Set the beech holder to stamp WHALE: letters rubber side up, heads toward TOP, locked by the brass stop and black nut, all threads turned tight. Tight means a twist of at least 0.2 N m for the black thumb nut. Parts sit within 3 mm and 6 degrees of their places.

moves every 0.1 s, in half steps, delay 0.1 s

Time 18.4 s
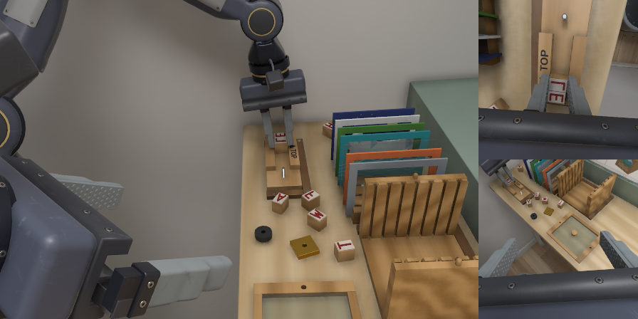C535 R480557310551562559574503433110e377503253 L509615425510599490401510502023e437516438

hold
hold
hold
hold
L498484499500498500500
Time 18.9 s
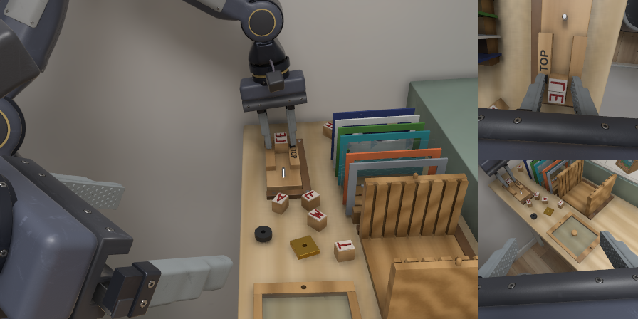C535 R481557311551562559574503433110e377503253 L509615425510599490401510502034e437516438

L498462495500494500500
L497452475496480499500
L492458443491456496500
L489472423487440495500
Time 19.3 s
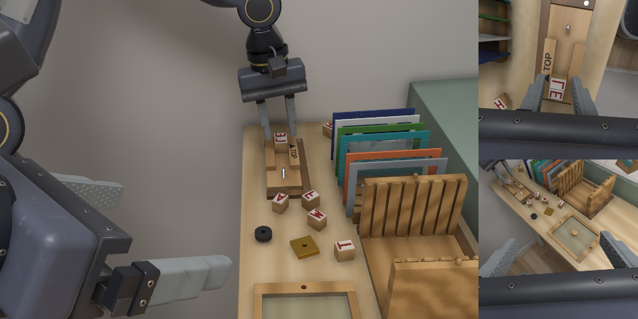C535 R480557311551562559574503433110e377503253 L509607421512599489401511490034e434513436

L489484418484436496500
L490492421482436497500
L490498421479438498500
L489506423479440498500
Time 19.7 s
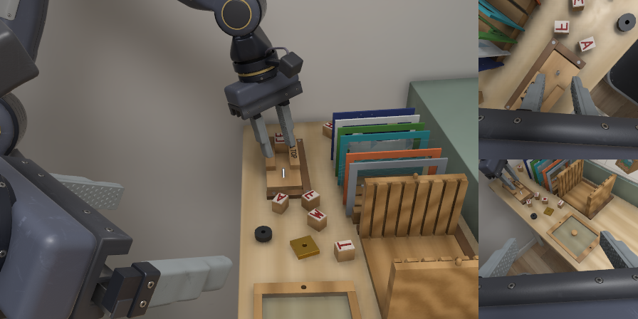C535 R481557310551562559574503433110e377503253 L507605403521597485418509444034e431507429

L490514427481446499500
L491520445486460499500
L494526472490478498500
L497522490496492500500
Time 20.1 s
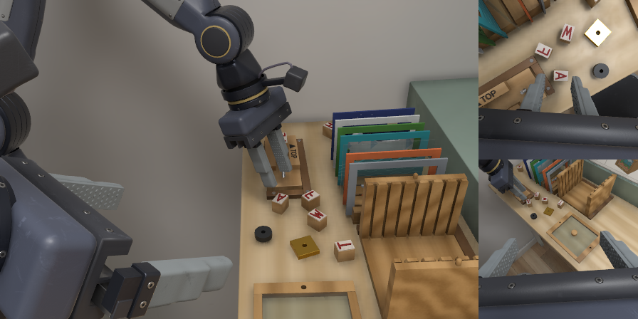C535 R481557310551562559574503433110e377503253 L506608389528594482443501418034e432505423

L498510499
L498500499
hold
hold
L498512499
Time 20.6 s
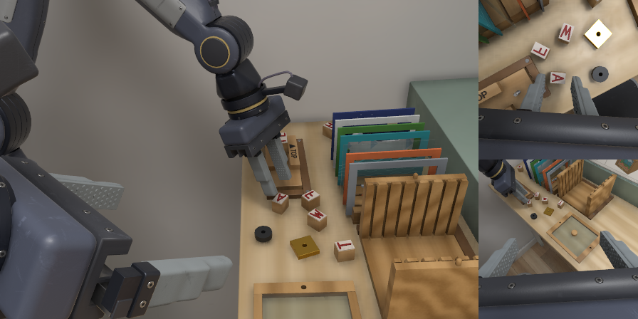C535 R480557310551562560574503433110e377503253 L506611389528594481444500417034e434505423

L498526499498498499500
L498530499
L497524501500500500500
L498518499
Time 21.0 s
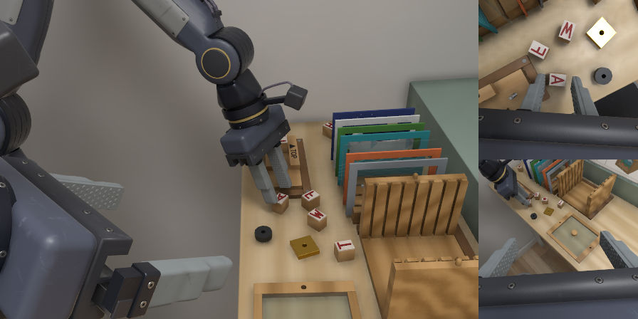C535 R481557310551562559574503433110e377503253 L506615389528594481445500416034e436507423

L498510499
L498504499
hold
hold
